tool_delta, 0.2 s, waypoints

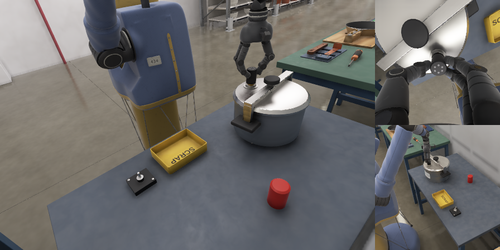R 218 328 760, 0 100 0, -100 0 -10, 26, tips 0 -25 176, 15 23 177, -15 24 177. Base. Camera 1322, -6 59 80, 99 10 0

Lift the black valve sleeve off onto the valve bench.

R499501497500500447485t500535482i500473489m500473489 B500500500
